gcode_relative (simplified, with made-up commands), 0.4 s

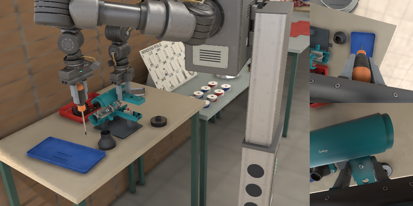R 495 -3 139, -1 0 -100, -19 -98 0, 43. L 470 320 273, -1 -1 -100, 19 98 -1, 29. Base. Camera -276 1201 791, 41 -80 -44, -90 -44 -4

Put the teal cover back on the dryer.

T1 G91 G1 X4.8 Y23.2 Z-1.3 A0.0 B0.0 C0.0 S33.4
T2 G91 G1 X0.0 Y0.3 Z-0.1 A0.0 B0.0 C0.0 S0.2
